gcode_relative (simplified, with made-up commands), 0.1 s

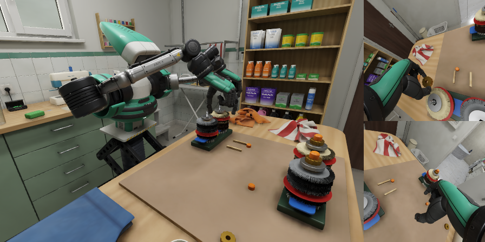R 569 -133 229, -2 8 -100, 97 26 0, 41, tips 15 8 125, 15 85 126, 7 43 74, -10 41 66, -21 39 60. L 539 120 218, 1 0 -100, -87 -50 -1, 17, tips 15 -25 124, 16 -68 125, 7 -45 62, -10 -43 56, -22 -42 51. Base. Camera 734 -709 413, -46 82 -35, 88 48 -3

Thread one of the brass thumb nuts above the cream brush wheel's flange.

T2 G91 G1 X0.0 Y0.0 Z0.0 A0.0 B0.0 C0.0 S1.5
